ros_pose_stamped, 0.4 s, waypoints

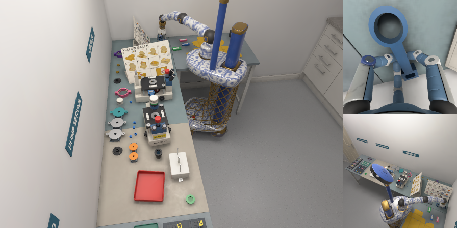R 698 -202 820, 10 -2 -99, 99 -6 10, 17, tips 0 -15 143, 19 13 146, -11 -1 141. Base. Camera -594 1578 2093, 36 -56 -75, -84 -55 0
pose: {position: {x: 0.6977, y: -0.2016, z: 0.8201}, orientation: {x: 0.729, y: 0.683, z: 0.029, w: 0.042}}
gripper: {position: 0.0165}
thumb: {thumb_x: 0.0000, thumb_y: -0.0148, thumb_z: 0.1432}
index: {index_x: 0.0191, index_y: 0.0134, index_z: 0.1462}
middle: {middle_x: -0.0106, middle_y: -0.0013, middle_z: 0.1409}
base: {forward: 0.0000, left: 0.0000, turn_left: 0.000}

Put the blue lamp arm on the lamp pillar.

pose: {position: {x: 0.6940, y: -0.2005, z: 0.8506}, orientation: {x: 0.726, y: 0.686, z: 0.027, w: 0.042}}
gripper: {position: 0.0072}
thumb: {thumb_x: 0.0000, thumb_y: -0.0189, thumb_z: 0.1448}
index: {index_x: 0.0126, index_y: 0.0036, index_z: 0.1425}
middle: {middle_x: -0.0118, middle_y: 0.0118, middle_z: 0.1446}
base: {forward: 0.0000, left: 0.0001, turn_left: 0.000}
